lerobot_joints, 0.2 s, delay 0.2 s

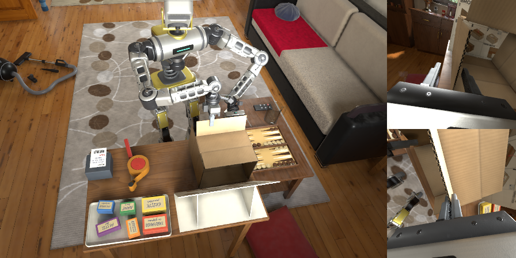R joints 82 15 -76 91 68 -103 -1, 479 -29 252, 22 -9 -97, 93 -28 23, 3. L joints 61 50 -118 107 -49 -57 126, 483 166 91, 93 -30 -24, -30 -95 0, 50. Torso joints 443. Base. Camera 1179 -544 1215, -56 33 -76, 47 88 4
{"right_j1.pos": 81.8, "right_j2.pos": 14.6, "right_j3.pos": -76.3, "right_j4.pos": 90.9, "right_j5.pos": 68.4, "right_j6.pos": -102.8, "right_j7.pos": -1.3, "right_grip.pos": 2, "left_j1.pos": 60.7, "left_j2.pos": 49.5, "left_j3.pos": -117.6, "left_j4.pos": 106.7, "left_j5.pos": -48.9, "left_j6.pos": -57.1, "left_j7.pos": 126.4, "left_grip.pos": 46, "t1.pos": 443.4, "forward.pos": 0.0, "left.pos": 0.0, "turn_left.pos": 0.0}

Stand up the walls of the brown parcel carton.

{"right_j1.pos": 81.0, "right_j2.pos": 15.2, "right_j3.pos": -75.9, "right_j4.pos": 90.9, "right_j5.pos": 69.0, "right_j6.pos": -101.9, "right_j7.pos": -1.5, "right_grip.pos": 0, "left_j1.pos": 61.7, "left_j2.pos": 47.7, "left_j3.pos": -118.2, "left_j4.pos": 104.6, "left_j5.pos": -47.8, "left_j6.pos": -56.9, "left_j7.pos": 127.2, "left_grip.pos": 0, "t1.pos": 442.4, "forward.pos": 0.0, "left.pos": 0.0, "turn_left.pos": 0.0}
